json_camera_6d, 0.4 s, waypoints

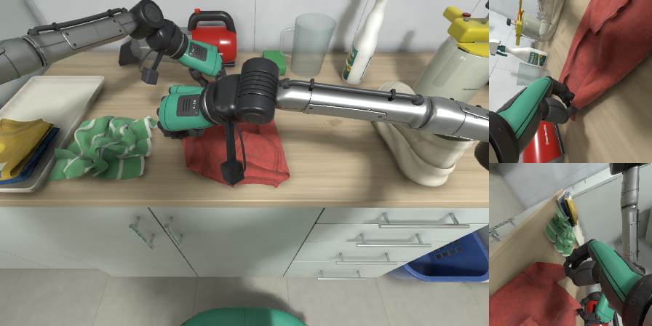R -118 -62 467, -16 12 98, -98 -11 -14, 0, tips 17 46 122, 23 57 125, 5 50 123, -10 43 56, -22 42 51. L -90 -206 629, 0 22 98, -100 -7 2, 0, tips 16 -42 123, 24 -56 125, 7 -55 124, -10 -43 56, -22 -42 51. Base. Head 0 46. Camera 1293, 0 -60 -80
{"right": {"position": [-0.118, -0.062, 0.467], "rotation": [-0.091, 0.987, -0.134, -0.984, -0.111, -0.143], "gripper": 0.000, "thumb": [0.017, 0.046, 0.122], "index": [0.023, 0.057, 0.125], "middle": [0.005, 0.050, 0.123], "ring": [-0.010, 0.043, 0.056], "little": [-0.022, 0.042, 0.051]}, "left": {"position": [-0.090, -0.206, 0.629], "rotation": [-0.075, 0.974, -0.216, -0.997, -0.073, 0.017], "gripper": 0.000, "thumb": [0.016, -0.042, 0.123], "index": [0.024, -0.056, 0.125], "middle": [0.007, -0.055, 0.124], "ring": [-0.010, -0.043, 0.056], "little": [-0.022, -0.042, 0.051]}, "base": [0.000, 0.000, 0.000], "head": [0.001, 0.801]}

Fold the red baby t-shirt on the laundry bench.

{"right": {"position": [-0.068, -0.068, 0.459], "rotation": [-0.031, 0.981, -0.192, -0.973, -0.074, -0.220], "gripper": 0.000, "thumb": [0.018, 0.057, 0.117], "index": [0.021, 0.046, 0.121], "middle": [0.005, 0.046, 0.121], "ring": [-0.010, 0.043, 0.056], "little": [-0.021, 0.042, 0.051]}, "left": {"position": [-0.080, -0.210, 0.627], "rotation": [-0.088, 0.977, -0.197, -0.992, -0.104, -0.074], "gripper": 0.000, "thumb": [0.018, -0.057, 0.117], "index": [0.022, -0.048, 0.122], "middle": [0.006, -0.048, 0.121], "ring": [-0.010, -0.043, 0.056], "little": [-0.021, -0.041, 0.051]}, "base": [0.000, 0.000, 0.000], "head": [0.009, 0.800]}
